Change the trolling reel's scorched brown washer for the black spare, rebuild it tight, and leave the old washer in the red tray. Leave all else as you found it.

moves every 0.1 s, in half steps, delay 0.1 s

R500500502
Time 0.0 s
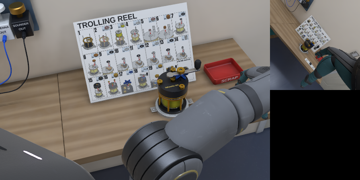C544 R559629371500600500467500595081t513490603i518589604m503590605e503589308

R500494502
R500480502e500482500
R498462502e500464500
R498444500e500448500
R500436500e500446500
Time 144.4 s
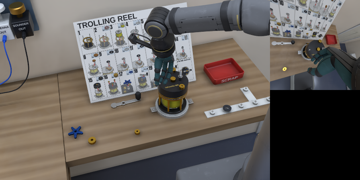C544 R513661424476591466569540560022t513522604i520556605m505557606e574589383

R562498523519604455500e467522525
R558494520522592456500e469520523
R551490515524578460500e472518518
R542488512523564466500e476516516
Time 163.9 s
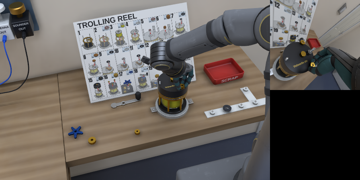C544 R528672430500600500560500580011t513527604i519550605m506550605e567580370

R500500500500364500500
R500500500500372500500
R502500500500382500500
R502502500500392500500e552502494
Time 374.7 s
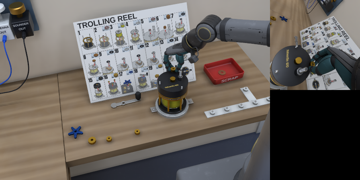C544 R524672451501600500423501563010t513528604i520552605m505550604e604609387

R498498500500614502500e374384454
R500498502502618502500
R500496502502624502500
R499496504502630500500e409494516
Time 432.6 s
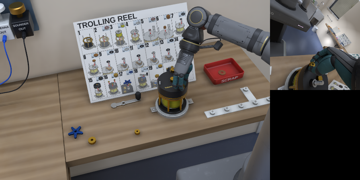C544 R529672430500600499439499421011t513527604i520551605m505550605e599631398

R500496500502624500500
R500496500500634500500e590458424
R500498500498636502500
R500496500500636502500
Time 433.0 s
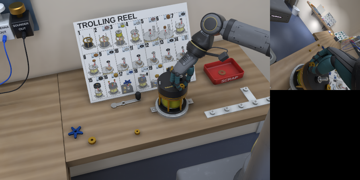C544 R529672430501600500403501477011t512527604i520550605m505550605e613625386

R500496500500634502500e514366417
R500498500500630502500
R500498500501624504500
R500498500501616504500e348308416
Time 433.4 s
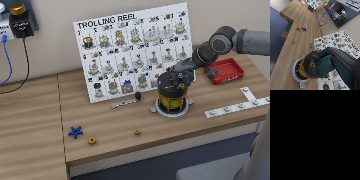C544 R529672430501600500415501552010t511527604i520550605m505550605e610599372

R498500500500608502500
R498498500500604500500e313386427
R500498500500606500500t504516495
R500496502502612502500
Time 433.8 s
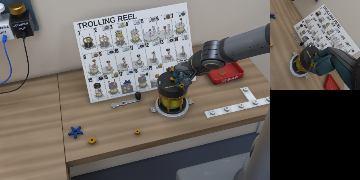C544 R529673430501600499462501592010t510528604i520550605m505550606e581577361

R500496502502622502500e446504528
R501496504502630500500
R500496502500636500500
R500498502500636498500t505516495
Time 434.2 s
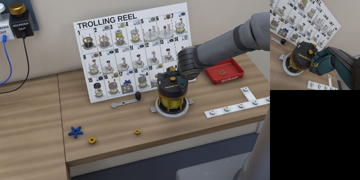C544 R529672430499600500531501595010t510527604i520550605m505550606e572579368

R500498500500638498500e456558598
R500498500498638498500
R500498500498638498500
R500498500498634498500e456566567
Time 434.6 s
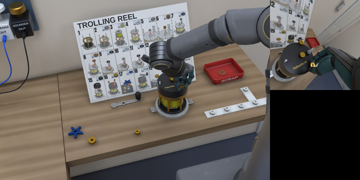C544 R529672430499600501585501553011t510527605i520549605m505550606e567585379

R500498500497602496500t506517494m500493496
Rt505514495i499494498m500494497
R500498500498486498500t502506499i500497500m500497499
R500498500498424500500t500499500i499500500m499500500
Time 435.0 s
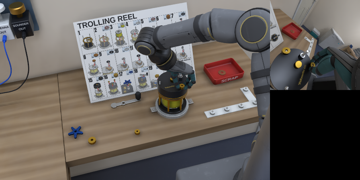C544 R528672430500600501600500493011t510527604i520550605m505551606e561594388

R500498500498380500500t500498500i500501500m500501500e537446450
R500498500498362500500t500498500i500502500m500501500
R500500498498358498500t500498500i500502500m500502500
R502500498500358498500t500496500i500504500m500505500e549442408
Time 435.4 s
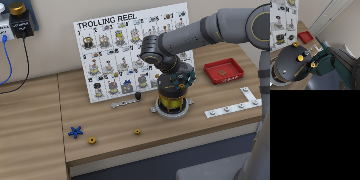C544 R528672430499600500584500555015t511524605i520552606m505553606e568584378

R502500498500358498500t501496499i500504499m500505499
R502500498498358500500t502498499m501503499
R502502498498358500500t502500500i500502500e532470418
R502502498498358500500e565494462
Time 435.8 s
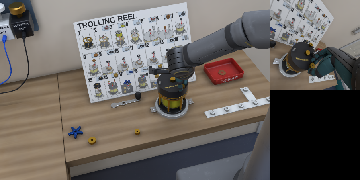C544 R528672430500600500526500597023t511521604i520555605m505557605e573578365

R500502500498368502500
R493496505501378504500
R495494509501388504500m501504501
R501494506501388504500m500501500
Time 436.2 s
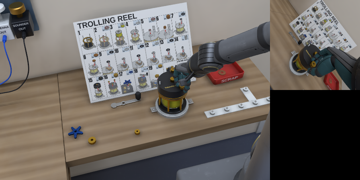C544 R529673429501600499451502587022t512522605i520556605m505556605e589580363

R503496504500386502500
R500500502500376502500
R500502500500368502500e524672581
R498502500498360502500
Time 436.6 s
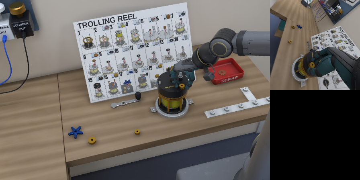C544 R529672430501600500404501530023t512522605i520556606m505557605e616617380

R500500500498356500500t500502500i500498500m500499500
R498500500500356500500t500506500i500494500m500495500e412564588
R498500500500358500500
R498500500500390500500t500505500i500494500m500495500
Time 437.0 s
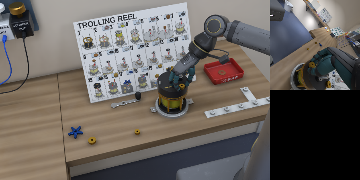C544 R529672430500600500413500450017t513525605i520553606m505555605e605631394

R500498500500434498500t500500499i500499500m500495500
R500498500500474498500t500504499i500497499m500499500
Rt500510497i499495498m500498499
Rt501514496i499493498m500497498
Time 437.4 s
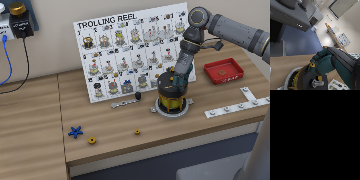C544 R529672430499600500439499421014t513525605i520551606m505551605e598632398

Rt500512497i499495498
R500498500500514500500i499494498
R500498500502552500500
R500498500502592500500e576490452
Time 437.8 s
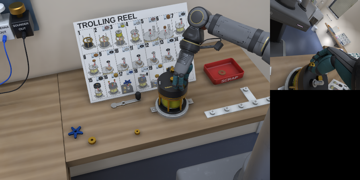C544 R529672430500600499436499423012t513527605i520551605m506551605e598631398

R500498500500620500500
R500498500500630500500m499496498
R500498500498632502500t502513496i498493498m499495498e569436421
R498498500500632502500t502514495m499494497
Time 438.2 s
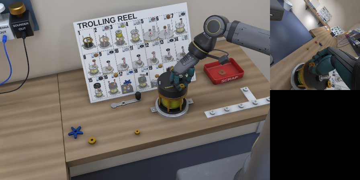C544 R529672430501600500401501489011t512527605i520550605m505551605e614624385

R498498502500632502500t502515495i498492498
R498498502500630502500i499492497e458326421
R498498500501622504500m500495498
R498500500501614504500
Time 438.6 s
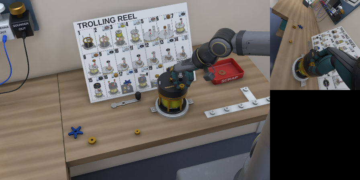C544 R529672430502600500420501561010t512527604i521550605m505550604e610598372

R498502500500608502500
R498500500498610502500e305388424
R500498502500614502500t503513496i498494498
R501496504502620502500t504514495i498493498e408482494
